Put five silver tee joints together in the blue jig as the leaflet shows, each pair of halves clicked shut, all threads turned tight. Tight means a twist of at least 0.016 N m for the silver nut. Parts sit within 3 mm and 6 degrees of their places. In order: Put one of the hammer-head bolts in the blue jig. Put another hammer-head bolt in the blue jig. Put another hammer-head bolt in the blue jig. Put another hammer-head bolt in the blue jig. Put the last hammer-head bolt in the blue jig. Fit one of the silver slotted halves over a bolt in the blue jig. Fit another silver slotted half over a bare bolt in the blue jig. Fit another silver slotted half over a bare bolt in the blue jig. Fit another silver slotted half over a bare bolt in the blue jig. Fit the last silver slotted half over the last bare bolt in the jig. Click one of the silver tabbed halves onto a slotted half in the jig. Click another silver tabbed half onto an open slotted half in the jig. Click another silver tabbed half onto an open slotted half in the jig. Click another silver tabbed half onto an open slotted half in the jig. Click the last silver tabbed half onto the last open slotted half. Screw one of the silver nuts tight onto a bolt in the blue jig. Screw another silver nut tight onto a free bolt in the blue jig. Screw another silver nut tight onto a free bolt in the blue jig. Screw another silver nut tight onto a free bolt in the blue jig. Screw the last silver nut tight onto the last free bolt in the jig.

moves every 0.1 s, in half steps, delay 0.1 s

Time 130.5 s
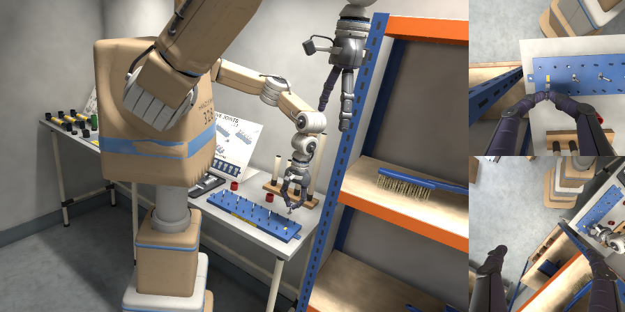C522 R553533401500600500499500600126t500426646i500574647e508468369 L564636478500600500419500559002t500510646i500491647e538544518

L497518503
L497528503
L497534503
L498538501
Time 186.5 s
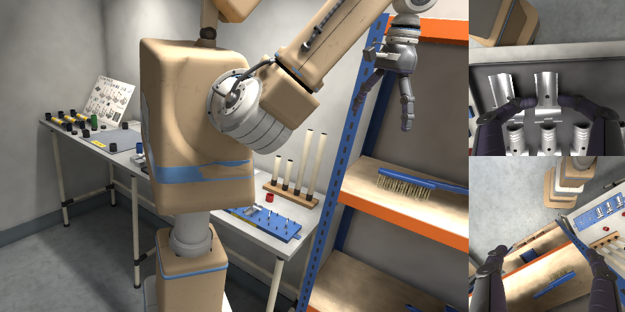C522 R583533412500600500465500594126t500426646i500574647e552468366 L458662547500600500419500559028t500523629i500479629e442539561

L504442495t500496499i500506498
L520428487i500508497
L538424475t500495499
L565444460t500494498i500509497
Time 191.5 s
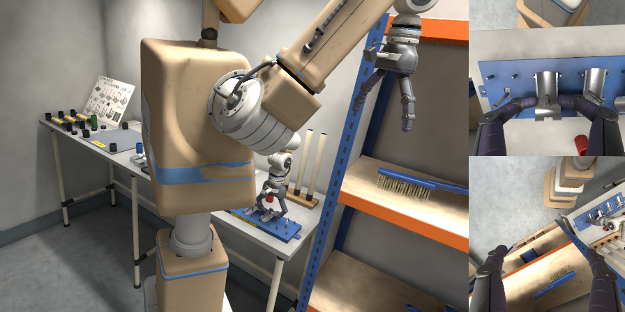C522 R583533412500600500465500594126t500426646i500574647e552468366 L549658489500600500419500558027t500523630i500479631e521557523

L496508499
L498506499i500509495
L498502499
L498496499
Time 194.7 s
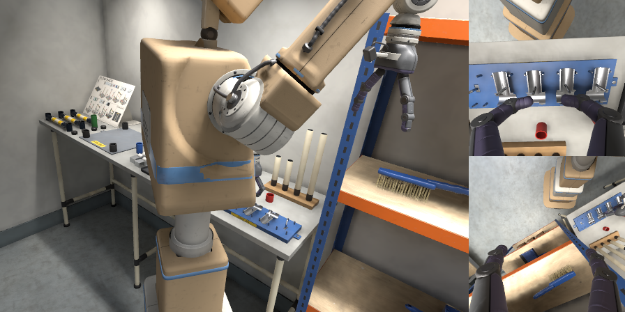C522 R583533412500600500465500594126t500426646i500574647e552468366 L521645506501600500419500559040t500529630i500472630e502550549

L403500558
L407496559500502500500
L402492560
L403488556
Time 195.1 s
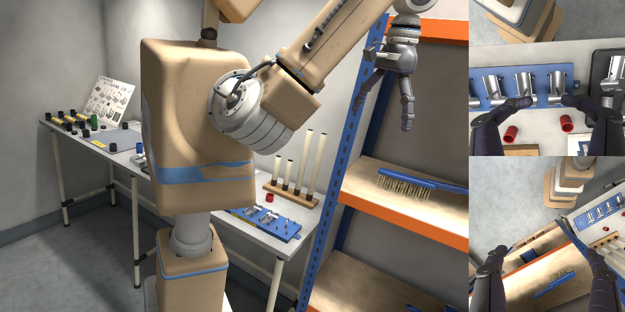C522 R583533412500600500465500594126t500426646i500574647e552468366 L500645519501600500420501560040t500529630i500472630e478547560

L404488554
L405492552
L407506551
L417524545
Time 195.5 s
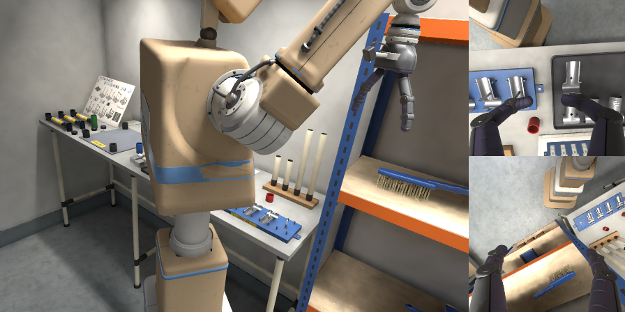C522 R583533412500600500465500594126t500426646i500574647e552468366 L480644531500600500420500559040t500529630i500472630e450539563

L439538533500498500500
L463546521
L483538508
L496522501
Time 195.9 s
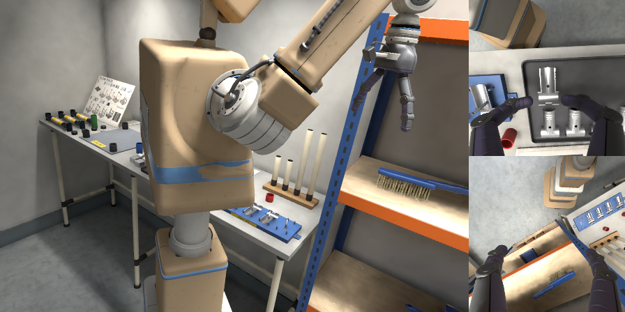C522 R583533412500600500465500594126t500426646i500574647e552468366 L471653537500600500419500559040t500529630i500472630e445539562

L499508498
hold
hold
L499498498
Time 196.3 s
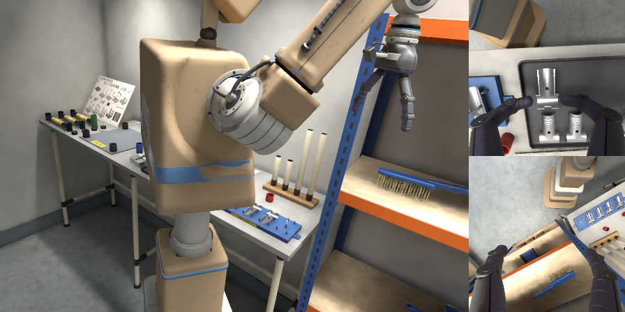C522 R583533412500600500465500594126t500426646i500574647e552468366 L471655537500600500419500559040t500529630i500472630e446540562

hold
L499506498
L499514498
L499522498
L498526499
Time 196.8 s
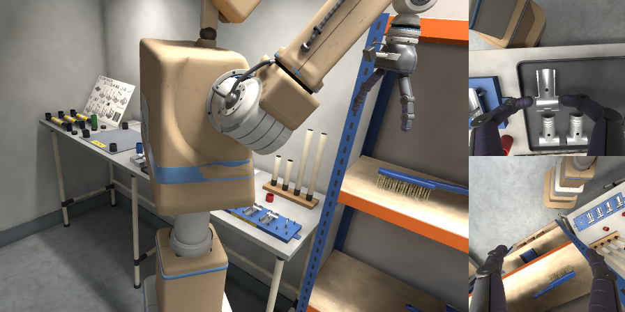C522 R583533412500600500465500594126t500426646i500574647e552468366 L471657537500600500419500559040t500529630i500472630e448542562

L499524498
L499520498500498500500
L499512498
L501506498
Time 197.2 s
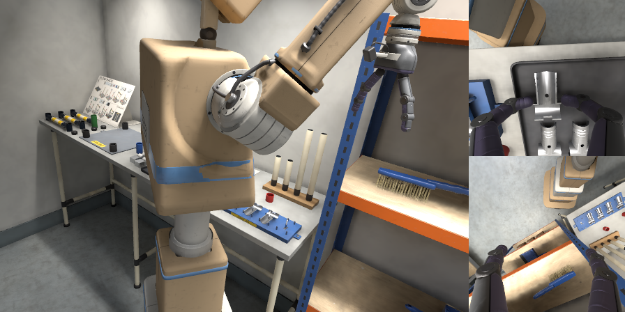C522 R583533412500600500465500594126t500426646i500574647e552468366 L471663537500600500419500558040t500529630i500472630e451546562

hold
hold
hold
Lt500493500i500505500
hold
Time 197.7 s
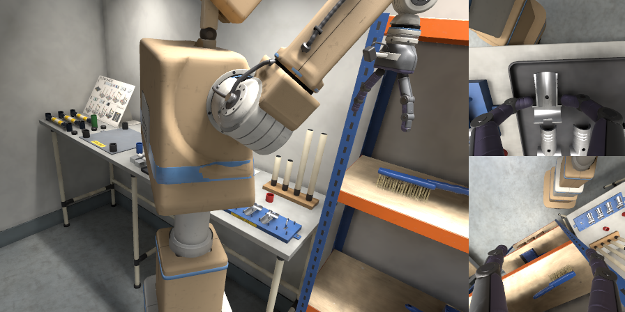C522 R583533412500600500465500594126t500426646i500574647e552468366 L471664537500600500419500558039t500528630i500473630e451546562

hold
Li500505500
Lt500502499i500502499
Lt500500498i500505498
Lt500497498i500507497
Lt500498499i500503499
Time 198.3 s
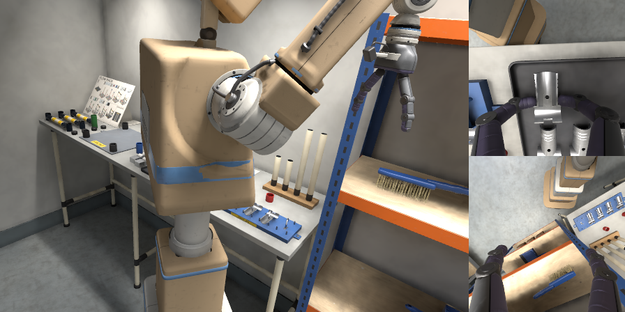C522 R583533412500600500465500594126t500426646i500574647e552468366 L471664537500600500419500558029t500524629i500478630e451546562

L499492498t500497499i500504499
L499484498
L499470498t500497500
L501454496t500496499i500505499
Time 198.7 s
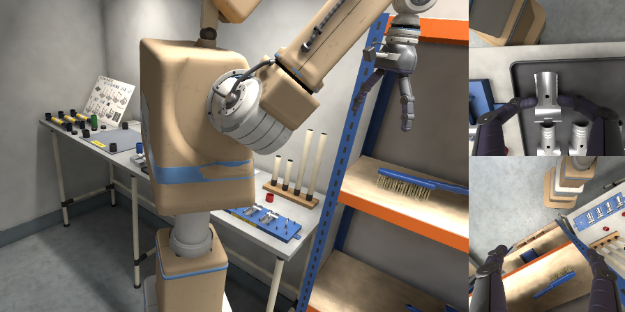C522 R583533412500600500465500594126t500426646i500574647e552468366 L471660537500600500419500558027t500523629i500479630e449544562

L508438492i500506498
L523426484t500495498i500508497
L545432473
L567456460500502500500
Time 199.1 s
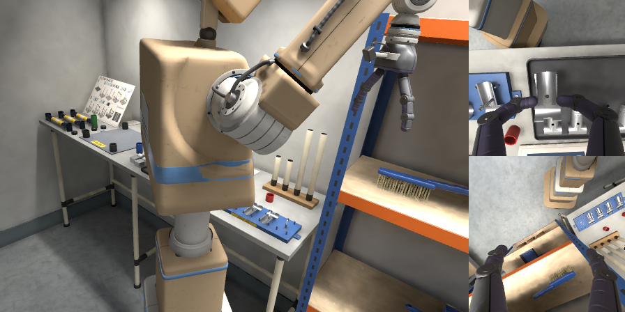C522 R583533412500600500465500594126t500426646i500574647e552468366 L476647534500600500419500558027t500522630i500479630e446538562

L584480453i500508497
L591496448
L590502446e630536488
L588502444502498501500
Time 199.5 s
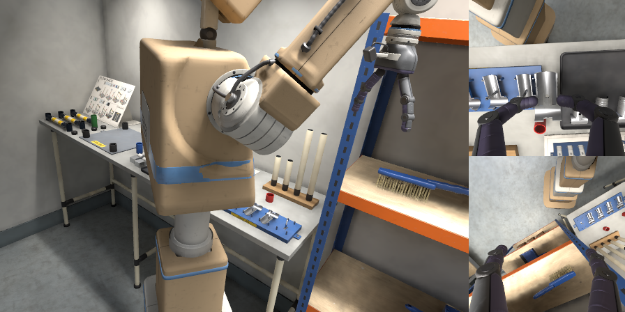C522 R584534412500600500465500594126t500426646i500574647e552468366 L495645524500600499419501559027t500522630i500479630e469546562

L588498444
L589494442500496500500
L588492444
L588492444500498500500
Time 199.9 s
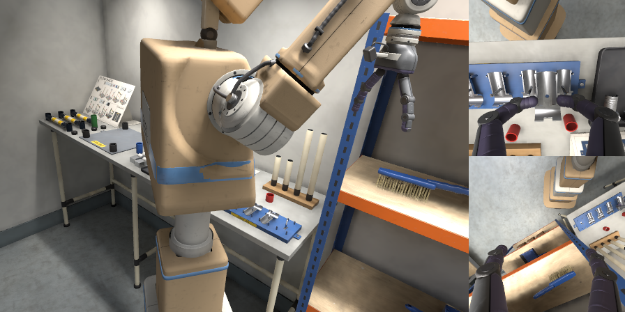C522 R583533412500600500465500594126t500426646i500574647e552468366 L514645512500600500418500557027t500522630i500479630e493550554

L586494443
L588494444
L586494443
L583494442
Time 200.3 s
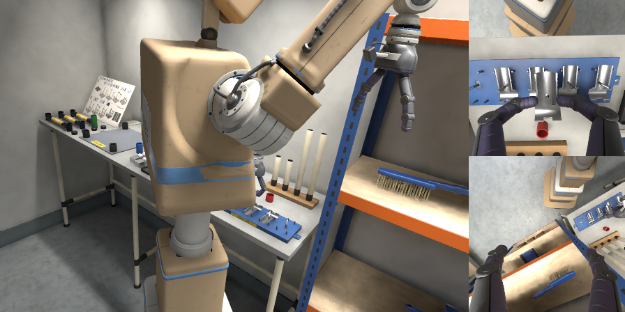C522 R583533412500600500465500594126t500426646i500574647e552468366 L533644500500600500418500557027t500522630i500479630e510552541

L586492439e568494426
L581490441e563490422
L579492441501502498500
L574494442501504498500
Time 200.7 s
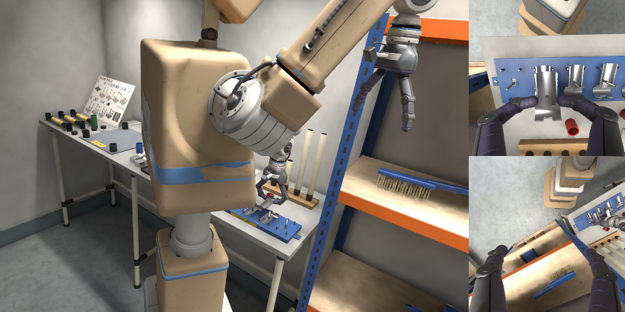C522 R583533412500600500465500594126t500426646i500574647e552468366 L552643487499600500418500557027t500522630i500479630e523551525

L561500451
L548512461
L530518475
L514518487
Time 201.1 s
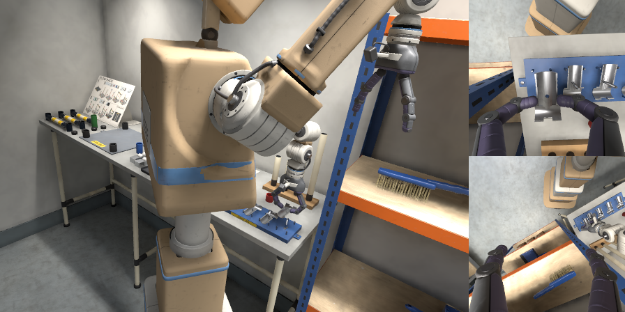C522 R584534411500600500465500594126t500426646i500574647e552468366 L563646478499600500419499558027t500522630i500479630e529551510

L502512499
hold
hold
hold
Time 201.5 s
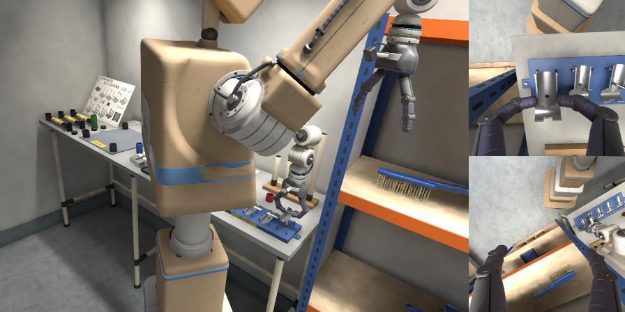C522 R583533412500600500465500594126t500426646i500574647e552468366 L564648478500600500419500558027t500522630i500479630e529553509

hold
hold
hold
L496498501
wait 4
L496498499
L496500499
L498502499
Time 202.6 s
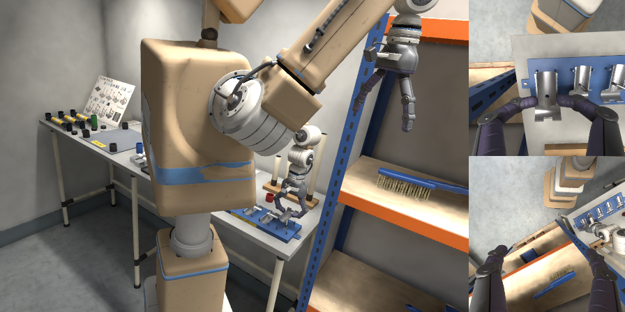C522 R584533412500600500465500594126t500426646i500574647e552468366 L563648478500600500419500558027t500522630i500479630e528553509

L498504501i500509496
L496504501
L496504501
L498504499
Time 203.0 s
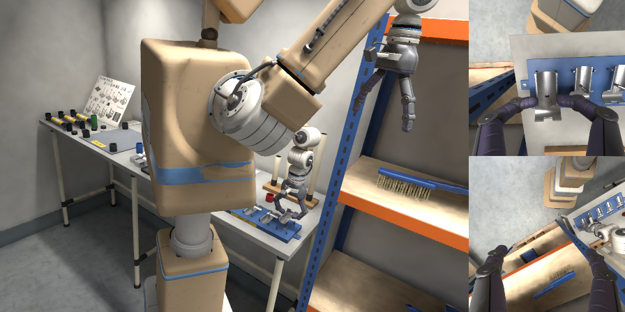C522 R584533412500600500465500594126t500426646i500574647e552468366 L563650478500600500419500558027t500522630i500479630e528554509

L498506499
L498508499
L496508499
L496508501
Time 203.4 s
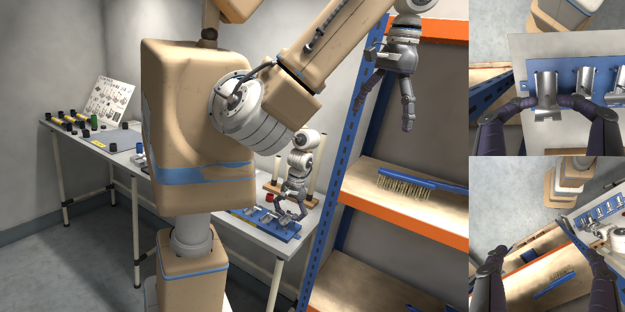C522 R584533412500600500465500594126t500426646i500574647e552468366 L564652478500600500419500558027t500522630i500479630e528555507

L498508501
L498508501
L496506499
L496508499
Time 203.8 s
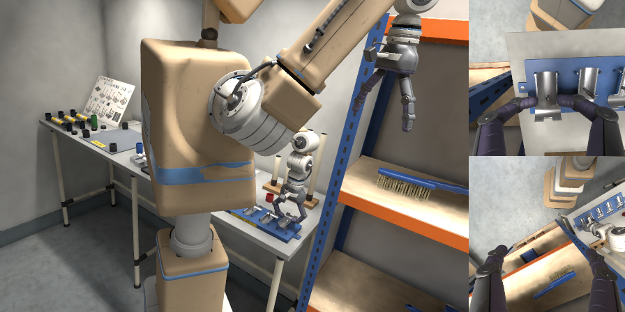C522 R584533412500600500465500594126t500426646i500574647e552468366 L563654478500600500419500558027t500522630i500479630e528556507

L498508499
L498508501
L496508501
L496508499
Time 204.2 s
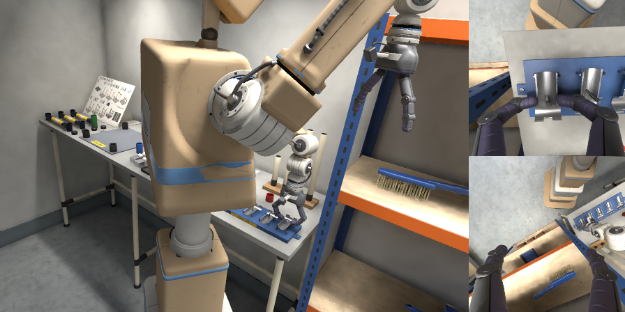C522 R584533412500600500465500594126t500426646i500574647e552468366 L563657478500600500419500558027t500522630i500479630e527558505

L498506499
L498506501
L496508501
L496508501
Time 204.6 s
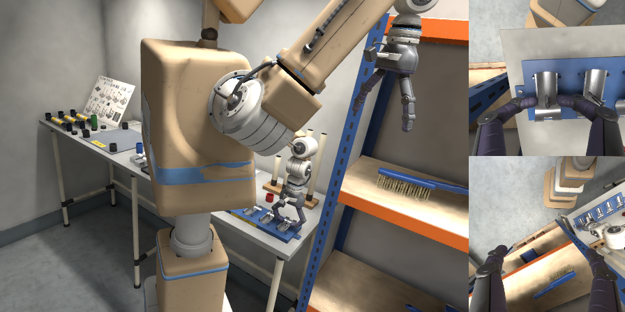C522 R584533412500600500465500594126t500426646i500574647e552468366 L564659478500600500419500558027t500522630i500479630e527559504

L496506499
hold
L496496499
hold
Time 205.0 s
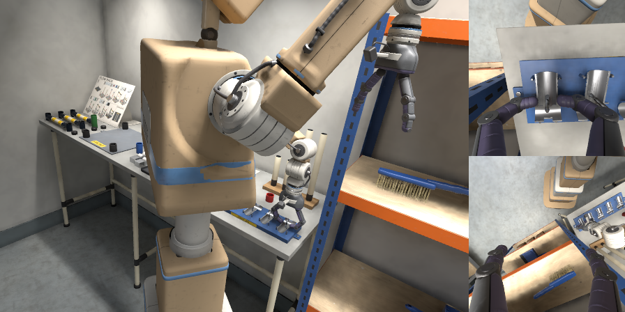C522 R583533412500600500465500594126t500426646i500574647e552468366 L563660478500600500419500558027t500523630i500479630e527560503

L498496501
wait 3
Lt500497499i500505498
Lt500499500i500501500
Lt500502500i500498500
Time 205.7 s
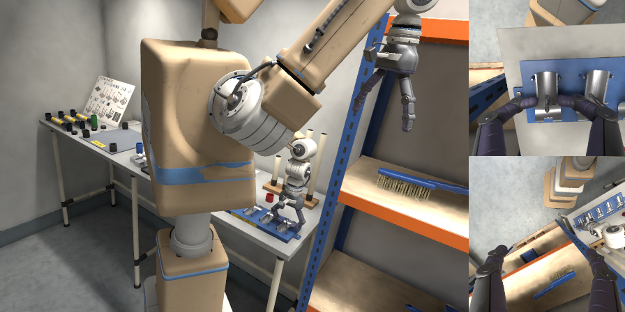C522 R584533412500600500465500594126t500426646i500574647e552468366 L563660478500600500419500558027t500523630i500479630e527560504

Lt500504500i500496500
Lt500509501i500491500
Lt500507500
Li500494500
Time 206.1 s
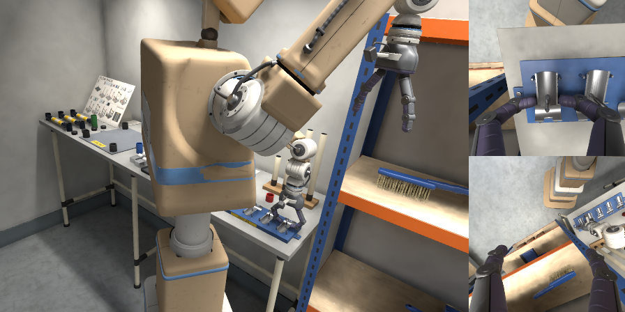C522 R584533412500600500465500594126t500426646i500574647e552468366 L563660478500600500419500558038t500529631i500474630e527560504

hold
L498496499
L498492499
L496482501
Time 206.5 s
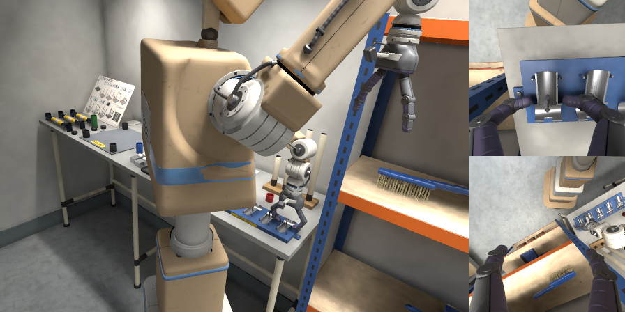C522 R584533412500600500465500594126t500426646i500574647e552468366 L564660478500600500419500558045t500531630i500470630e527559504

L496468501
L496454501
L498444501
L498444501
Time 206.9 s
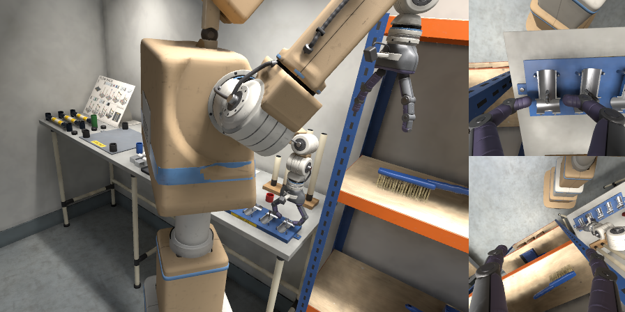C522 R584533412500600500465500594126t500426646i500574647e552468366 L563652478501600500419500558045t500531630i500470630e528555508

L498456501
L496470499
L496484501
hold
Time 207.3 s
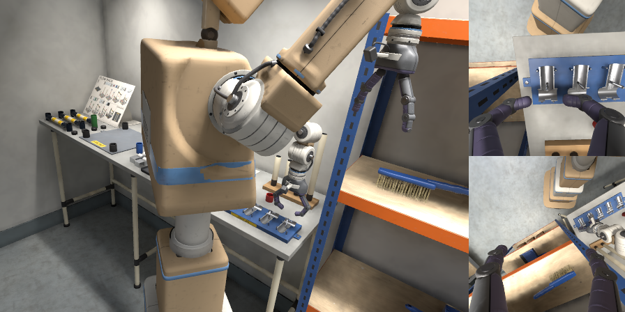C522 R584533412500600500465500594126t500426646i500574647e552468366 L563644478500600500419500558045t500531630i500470630e528551511

hold
hold
Lt500503504i500496504
Lt500513512i500484513
Lt500527516i500469516
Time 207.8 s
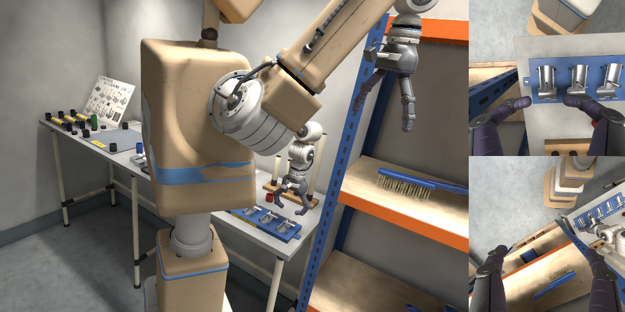C522 R584533412500600500465500594126t500426646i500574647e552468366 L563644478500600500419500558049t500533632i500468633e528551511

Lt500534512i500467512
Lt500526505i500473504
Lt500516500i500484500
Lt500508499
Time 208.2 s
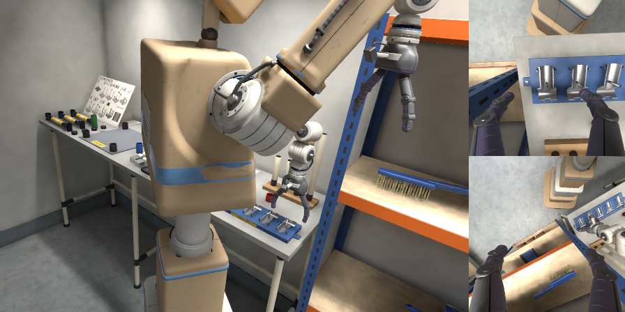C522 R584533412500600500465500594126t500426646i500574647e552468366 L563644478500600500419500558121t500568647i500431647e529551511

hold
Lt500499499i500504500
L487486509t500488500i500513500
L475474522t500488500e494480538
